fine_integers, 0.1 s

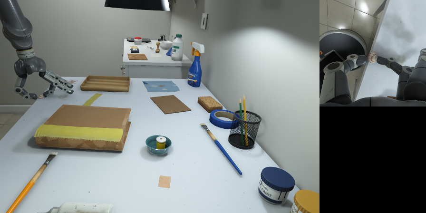R 387 93 762, 12 -7 -99, 86 -50 13, 23, tips 0 -26 158, 30 125 157, 0 21 160, -30 122 160. Camera -21 -828 1157, 74 53 -42, 61 -79 6
38695,9317,76229,26176,15117,1026,2302,0,-2576,15832,3034,12481,15671,0,2056,16018,-3034,12155,15985

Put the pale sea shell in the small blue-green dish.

38694,9317,76228,26177,15115,1026,1481,0,-2176,15831,3034,12440,15629,0,1556,16018,-3034,12455,15696
